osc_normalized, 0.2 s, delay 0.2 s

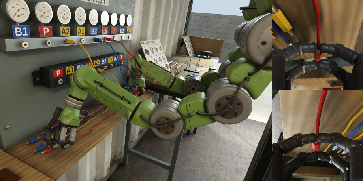R 596 -264 27, 16 -45 -88, 94 34 0, 0, tips 18 -7 131, 18 7 131, -18 6 132, -18 -5 132. L 607 358 29, 13 47 -87, -96 28 0, 1, tips 18 9 131, 18 -7 131, -18 -6 131, -18 5 131. Base. Camera 176 708 452, 37 -86 -36, -90 -43 10

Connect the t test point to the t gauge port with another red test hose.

[-0.255, 0.022, 0.023, -0.018, -0.014, 0.121, 1.00, 0.000, 0.019, -0.013, 0.000, -0.025, -0.019, 0.000, -0.019, -0.019, 0.000, 0.025, -0.019, -0.276, -0.025, 0.023, 0.026, -0.005, -0.149, 1.00, 0.000, -0.019, -0.012, 0.000, 0.019, -0.019, 0.000, 0.025, -0.019, 0.000, -0.025, -0.019, 0.000, 0.000, 0.000]
